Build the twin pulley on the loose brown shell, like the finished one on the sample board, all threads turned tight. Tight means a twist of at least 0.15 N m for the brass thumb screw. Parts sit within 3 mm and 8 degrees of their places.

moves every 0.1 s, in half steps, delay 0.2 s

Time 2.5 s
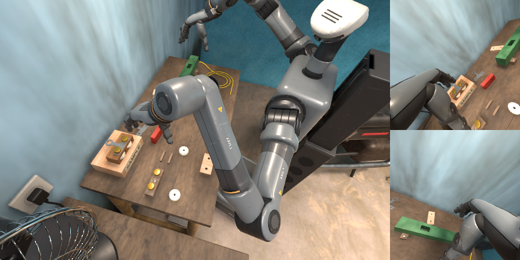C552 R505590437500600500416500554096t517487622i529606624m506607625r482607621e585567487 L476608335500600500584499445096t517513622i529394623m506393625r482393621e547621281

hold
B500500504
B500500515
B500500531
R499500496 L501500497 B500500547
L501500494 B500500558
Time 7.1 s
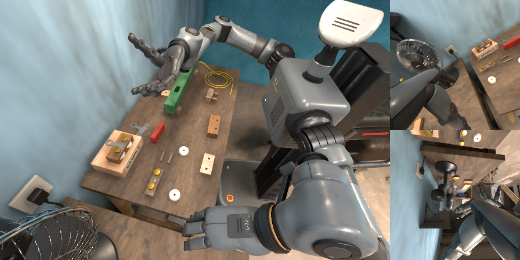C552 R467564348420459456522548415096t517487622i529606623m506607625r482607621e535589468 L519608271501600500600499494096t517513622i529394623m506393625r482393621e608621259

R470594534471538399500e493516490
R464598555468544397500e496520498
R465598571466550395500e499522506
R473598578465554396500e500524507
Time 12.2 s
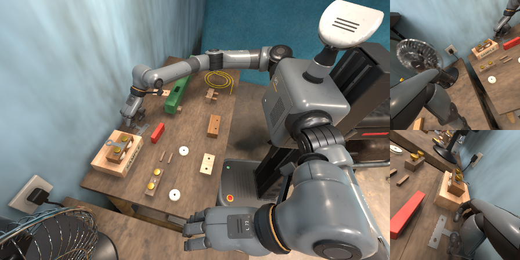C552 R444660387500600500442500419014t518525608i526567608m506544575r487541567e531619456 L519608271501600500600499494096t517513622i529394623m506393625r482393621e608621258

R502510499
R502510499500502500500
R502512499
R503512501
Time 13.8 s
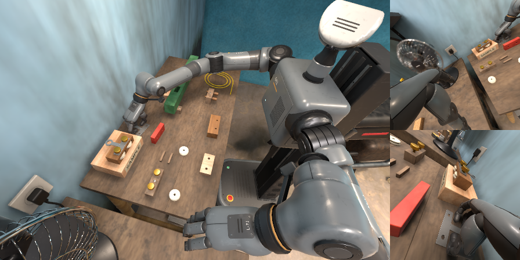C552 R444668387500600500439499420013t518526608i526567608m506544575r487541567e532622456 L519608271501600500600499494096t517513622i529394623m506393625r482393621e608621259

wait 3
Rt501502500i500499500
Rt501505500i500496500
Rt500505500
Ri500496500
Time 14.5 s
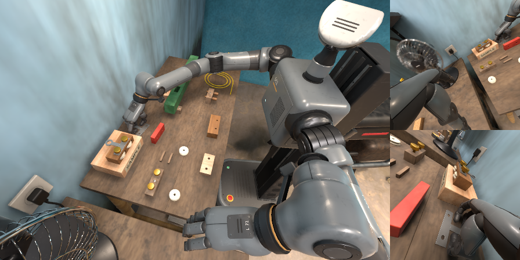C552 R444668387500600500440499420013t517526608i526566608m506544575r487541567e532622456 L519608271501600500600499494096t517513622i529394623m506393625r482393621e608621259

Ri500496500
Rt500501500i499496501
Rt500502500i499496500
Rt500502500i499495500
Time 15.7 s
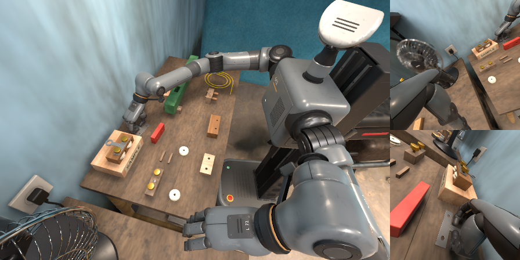C552 R444668387500600499439499420002t517532607i525556609m506544572r487541564e532622456 L519608271501600500600499494096t517513622i529394623m506393625r482393621e608621259

Rm500500497
Rm500500497r500500497
R501504502
Rm500500497r500501497
hold
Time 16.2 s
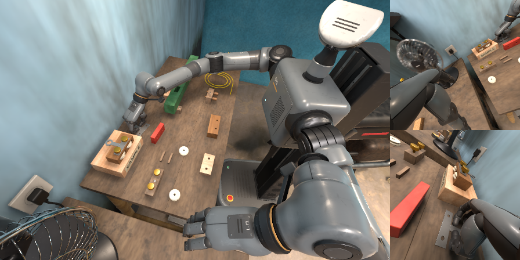C552 R444668387500600499440499420002t517532608i525556609m506544568r487541560e532622456 L519608271501600500600499494096t517513622i529394623m506393625r482393621e608621259

hold
R500490500
R500478500
R498458501
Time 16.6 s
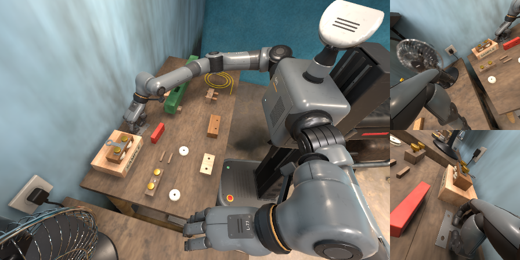C552 R444667387500600499440499420002t517532608i525556610m506544566r487542558e532622456 L519608271501600500600499494096t517513622i529394623m506393625r482393621e608621259

R498444501
R500430500
R500428500
R500438500
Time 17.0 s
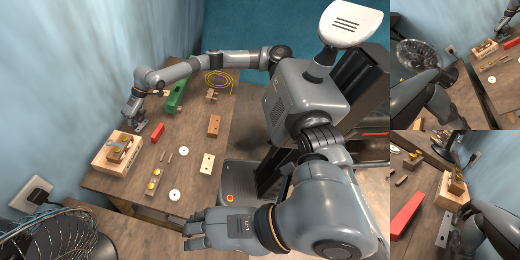C552 R444655387500600499440499420002t517532608i525556610m506544566r487542558e531618457 L519608271501600500600499494096t517513622i529394623m506393625r482393621e608621259

R500458500
R500478500
hold
hold
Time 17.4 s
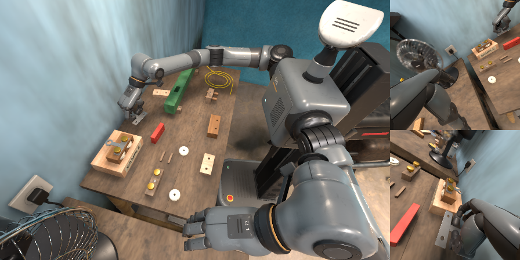C552 R444647387500600499440499420002t517532608i525556610m506544566r487542558e531613457 L519608271501600500600499494096t517513622i529394623m506393625r482393621e608621259

B499500500
R500498500 B492500500
B478500500
B462500500
B451500500
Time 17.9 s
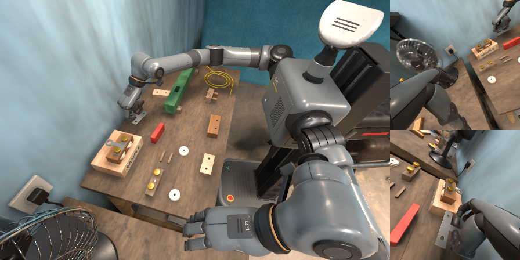C552 R447648387500600499440500420002t517532608i525556610m506544566r487542558e535613456 L522609271501600500600499494096t517513622i529394623m506393625r482393621e612621258

B445500500
B444500500
B448500500
B457500500
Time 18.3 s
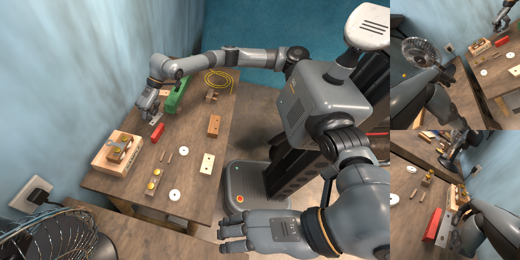C552 R471646385499600499440499420002t517532608i525556610m506544566r487542558e557613455 L546608270500600500600500494096t517513622i529394623m506393625r482393621e634621257

B470500499
B486500499
hold
R491508501501500497500
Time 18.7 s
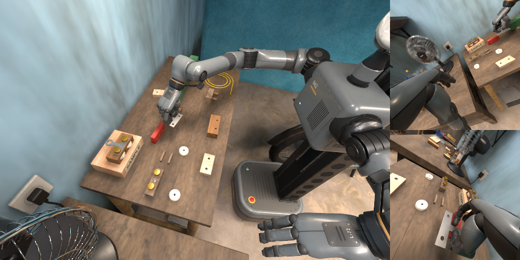C552 R486646385499600499439499420002t517532608i525556610m506544566r487542558e571613454 L561608269500600500600500494096t517513622i529394623m506393625r482393621e648621256

hold
hold
hold
hold
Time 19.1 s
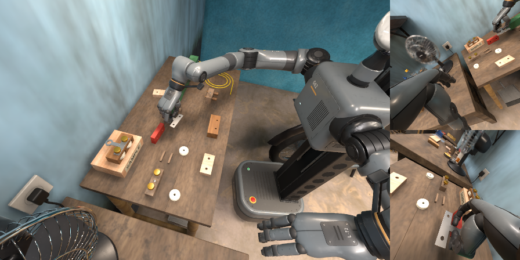C552 R484647385500600500439500420002t517532608i525556610m506544566r487542558e571613454 L559608269501600500600499494096t517513622i529394623m506393625r482393621e647621256

hold
hold
hold
hold
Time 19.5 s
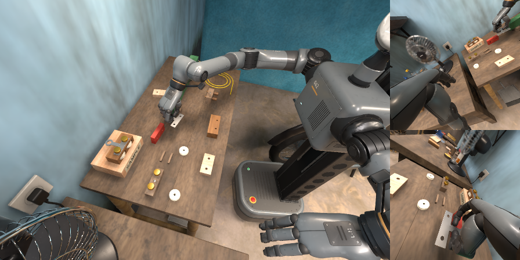C552 R484647385500600500439500420002t517532608i525556610m506544566r487542558e571613454 L559608269501600500600499494096t517513622i529394623m506393625r482393621e648621256

Lm500504500
Lm500524498r501516502
Lm500550481r504543493
Li500501500m500556457r505562466
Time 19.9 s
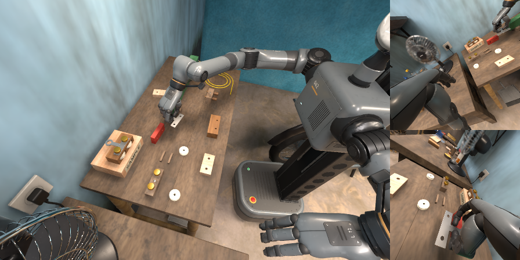C552 R484647385500600500439500420002t517532608i525556610m506544566r487542558e571613454 L559608269501600500600499494096t517513622i529394623m506400625r482396622e648621256

Lm500536457r503549449
Lm500514472
Lr500505479
Lm500501495r500501493
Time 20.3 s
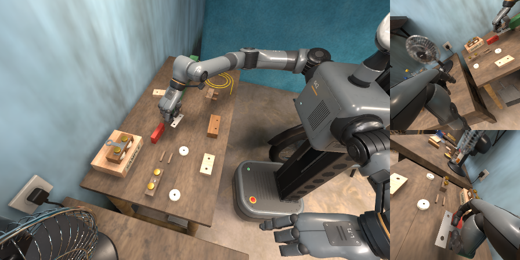C552 R484647385500600500439500420002t517532608i525556610m506544566r487542558e571613454 L559608269501600500600499494071t517513622i529395624m506454583r487459582e648621256

Lr500500495
Rt501504499i500495496 Le496508501
Le482518502
Le478522503
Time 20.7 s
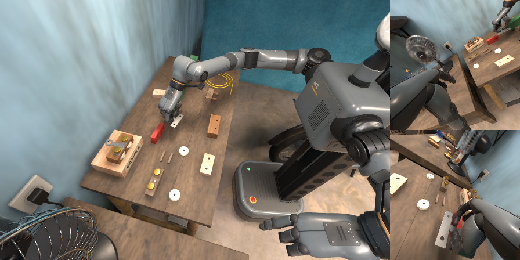C552 R484647385500600500439500420002t517532608i525556610m506544566r487542558e571613454 L559608269501600500600499494071t517513622i529395624m506456576r487460568e647621256

R507500503 L495502503500502500500t500496501i499509501e482516502
R527496508500498500500 L483510511500506500500t500491502i499514502e488502501
R550494515500496500500 L467518522500512500500t500489501i499516501e493488497
R568494522500494500500 L448528534500520500500t500488500i499513500
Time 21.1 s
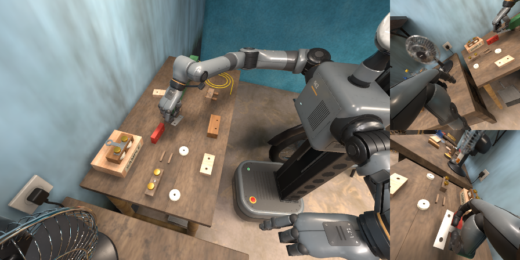C552 R486647385500600500440500420002t517531609i525555608m506544566r487542558e571614457 L558609269501600500600499493066t517511622i528400624m506456575r487460567e643624257

R574496532500494500500 L434538541500524500500t500488500i499510500
R570496545499492498500 L424542545498526501500t500488500i500505500e465482497
R559496557501492497500 L419544549499528503500t500493500i500503500e460478498
R544496569501492497500i500497499 L419544551501530502500t500498500i500501500e456466498
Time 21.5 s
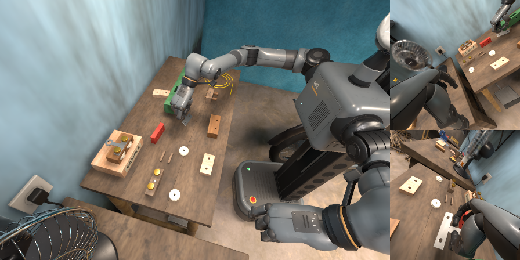C552 R500646391499600500443499418002t517531609i525555608m506544566r487542558e578617472 L546616277501600500597498478043t517496623i527416625m506456575r487460567e638619256

R532498577499494498500 L419544551501530502500t500493500i499509499m500501498r500500498
R522498584499494498500 L419544551499530503500t500498500i500501500m500500499r500500499
R514500587501494497500t502506497 L418544550501530504500i500499500e438462508
R511500586501494497500 L418544547502528503500m500500501r500500501e426500515
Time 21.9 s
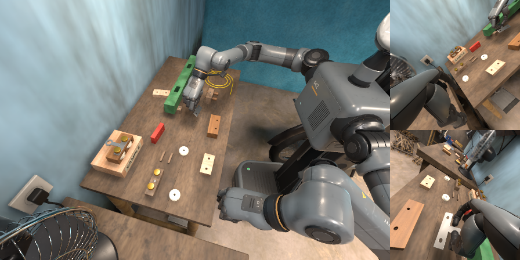C552 R509645406499600500447499415002t517531609i525555608m506544566r487542558e587618485 L529626288502600499590498457033t517489624i526422625m506456575r487460566e628609256

R510500584500494500500 L418544547502528503500i500498500e407534526
R510498580500494500500 L418546550501530502500i500499500e402548536
R510500573501494497500 L419546551501530502500
R507498558 L421546550501528502500
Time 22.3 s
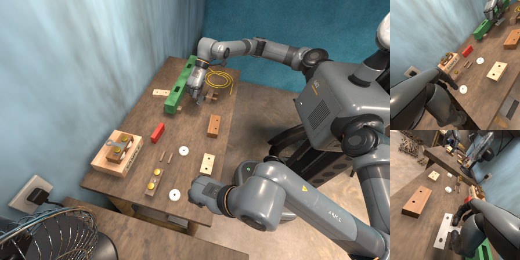C552 R512645426499600500452500413002t517532608i525556609m506544566r487542558e596617494 L509637299501600500577499436035t517489623i527419625m506456575r487460567e609614261

R507502539 L430554546499526503500
R502498518500500500500 L447562535499520503500
L467566522501512502500
L484558508
